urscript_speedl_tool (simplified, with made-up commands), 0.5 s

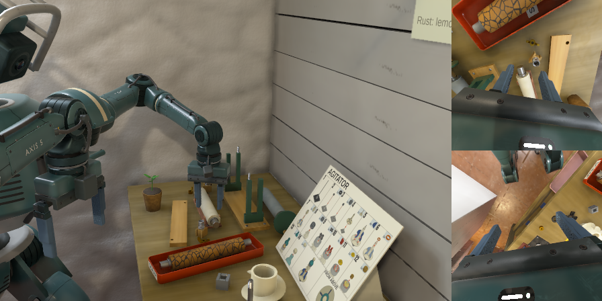R -258 400 691, 0 100 0, 42 0 91, 110. L -42 570 1154, 0 100 0, -98 0 22, 50. Base. Camera 675, 0 33 94, 100 -1 0

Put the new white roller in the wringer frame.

right: speedl(in_tool([0.000, 0.000, 0.000, 0.00, 0.00, 0.00]), a=5)
right: rq_move(0)
left: speedl(in_tool([-0.122, 0.025, 0.028, 0.00, -0.01, -0.70]), a=5)
left: rq_move(138)
set_base([0.000, 0.000, 0.000])
